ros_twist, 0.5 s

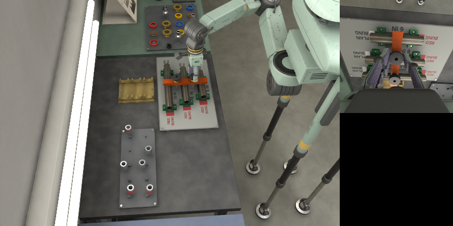R 550 -164 97, -3 0 -100, -6 100 0, 34. Base. Camera 717 838 1165, -3 -60 -80, -100 6 -1

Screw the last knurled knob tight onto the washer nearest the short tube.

twist: {linear: {x: 0.000, y: 0.001, z: -0.001}, angular: {x: -0.02, y: 0.00, z: -2.07}}
gripper: {position: 0.000}
cmd_vel: {linear: {x: 0.000, y: 0.000}, angular: {z: 0.000}}
